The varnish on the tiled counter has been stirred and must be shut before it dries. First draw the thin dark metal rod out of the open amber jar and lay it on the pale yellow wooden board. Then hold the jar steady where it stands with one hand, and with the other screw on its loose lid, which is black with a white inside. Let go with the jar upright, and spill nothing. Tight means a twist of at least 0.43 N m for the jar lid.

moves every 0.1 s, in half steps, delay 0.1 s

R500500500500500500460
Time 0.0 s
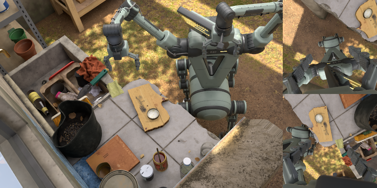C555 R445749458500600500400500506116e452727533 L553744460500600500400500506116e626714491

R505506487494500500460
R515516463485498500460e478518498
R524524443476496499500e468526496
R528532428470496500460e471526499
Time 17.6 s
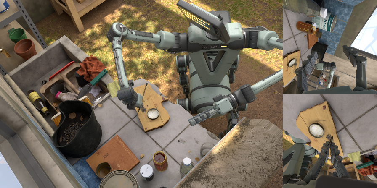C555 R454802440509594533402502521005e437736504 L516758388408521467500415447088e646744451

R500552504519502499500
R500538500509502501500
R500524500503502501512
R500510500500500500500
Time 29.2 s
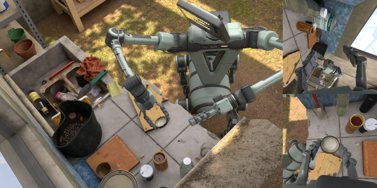C555 R481786407537589472414522454063e432743504 L516758388408521467500415447088e646744451

R518452460476496469500
R521458457476498469500
R523462456476498469500
R523462456477498471500
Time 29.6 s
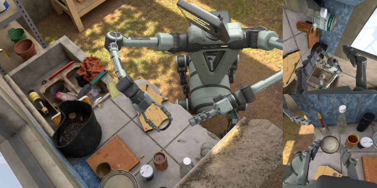C555 R486774397559569458423533446063e430748503 L516758388408521467500415447088e646744451

R523464456477498471500
R523466456477498471500
R521468461478498472500
R517472467481500475500
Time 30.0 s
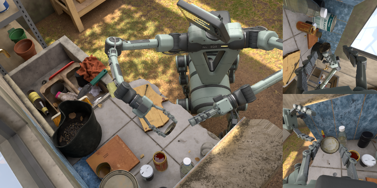C555 R491766387573547450432539438063e429754500 L516758388408521467500415447088e646744451

R513476473485500480500
R507486484491500489500
hold
hold
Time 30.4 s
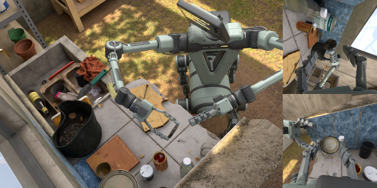C555 R493762382578533446437542434063e428757497 L516758388408521467500415447088e646744451

hold
hold
hold
hold
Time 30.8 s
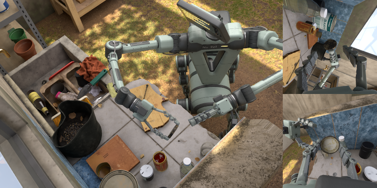C555 R493762382578533446437541434063e428758497 L516758388408521467500415447088e646744451

hold
hold
hold
hold
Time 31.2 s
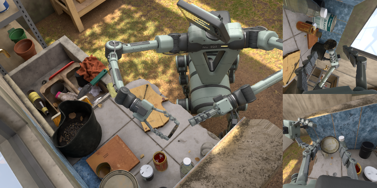C555 R493762382578533446437541434063e428758497 L516758388408521467500415447088e646744451

L482504492
L461510484
L444514480
L441514477
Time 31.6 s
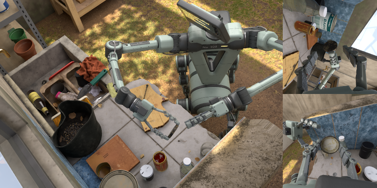C555 R493762382577533446437541434063e428758497 L510760386408521467500415447088e642745449

L446512479
L456510483
L469508487
L479504491
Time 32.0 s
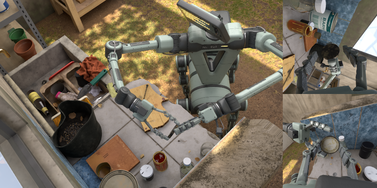C555 R493762382578533446437541434063e428758497 L499762382408521467500415447088e631747444

L490502496
hold
hold
L503500501500500500462
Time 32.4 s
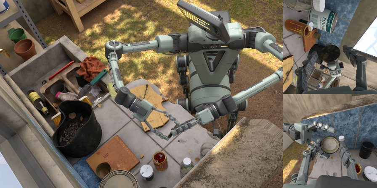C555 R493762382578533446437541434063e428758497 L497763381408521467500415447088e627748443

hold
L500500500
hold
hold
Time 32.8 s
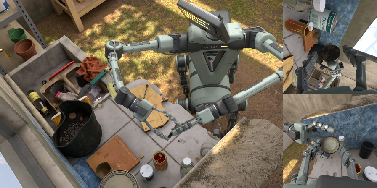C555 R493762382578533446437541434063e428758497 L497763381408521467500415447085e628748443

hold
hold
hold
hold
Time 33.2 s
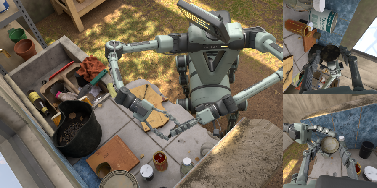C555 R493762383578533446437541434063e428758497 L497762381408521467500415447063e628748443

hold
R502500499500500500522
hold
hold
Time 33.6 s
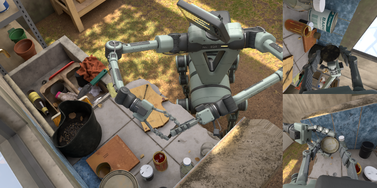C555 R493762383578533446437541435063e428758497 L497762381408521467500415447063e628748443

hold
hold
hold
hold
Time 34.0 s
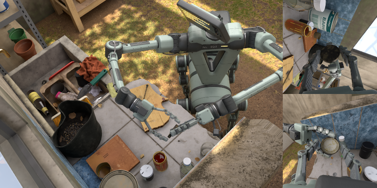C555 R493762382578533446437541434083e428758497 L497763381408521467500415447063e628748443

hold
R490496508
R472488520
R454482530500498504500 L497502499495502498500
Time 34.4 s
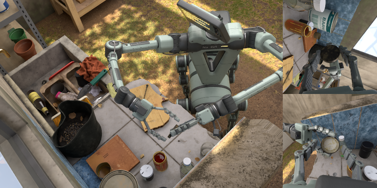C555 R492761384577533446437541435085e428758498 L497763381408521467500415447063e628748443

R447480533502498510500 L495504498488504492500
R448482530505496517500 L493508494482506488500
R451486529505496524500 L491508495477508486500
R455488523506494530500 L489510494472508484500
